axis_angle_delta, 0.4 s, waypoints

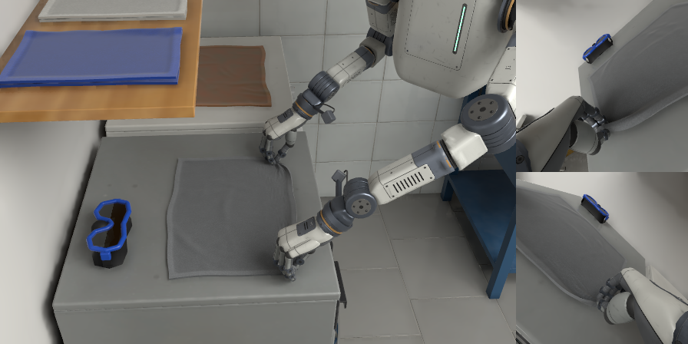R 268 -286 16, 6 -3 -100, 82 -56 7, 0, tips 16 49 120, 19 59 125, 4 58 125, -12 53 122, -27 55 109. L 534 -17 16, 5 -4 -100, -70 71 -7, 0, tips 18 -42 122, 22 -57 126, 3 -52 124, -12 -49 122, -28 -51 109. Camera 1206 497 891, -59 -54 -60, -67 74 0

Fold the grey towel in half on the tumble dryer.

right position: -0.1 -0.1 1.5; rotation: 0.35 0.81 -0.47 0.5; gripper: 4.5; thumb: -0.1 -3.7 0.4; index: 0.2 2.2 -0.1; middle: 0.0 2.3 0.0; ring: 0.0 2.7 0.0; little: -0.2 2.3 0.1
left position: -0.1 0.1 -0.5; rotation: 0.84 0.53 0.03 0.5; thumb: 0.4 -3.4 -2.0; index: -0.3 2.8 -1.3; middle: 0.1 1.0 -0.4; ring: 0.0 0.2 0.0; little: 0.0 0.2 0.0
